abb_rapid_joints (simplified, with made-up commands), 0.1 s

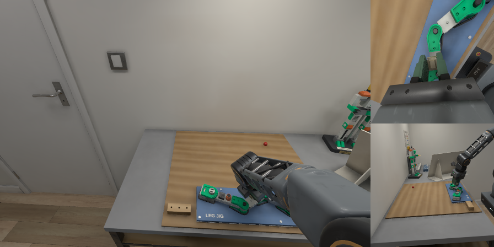R joints -4 -5 136 -35 41 -95, 392 -45 93, 24 -36 -90, -82 -57 0, 21. Torso joints 356. Base. Camera 28 172 622, 82 6 -57, 7 -100 0
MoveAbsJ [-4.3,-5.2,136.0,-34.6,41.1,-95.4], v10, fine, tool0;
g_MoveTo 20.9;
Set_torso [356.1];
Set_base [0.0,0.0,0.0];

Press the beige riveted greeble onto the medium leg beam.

MoveAbsJ [-4.0,-4.9,137.5,-36.2,40.0,-92.5], v100, fine, tool0;
g_MoveTo 0.4;
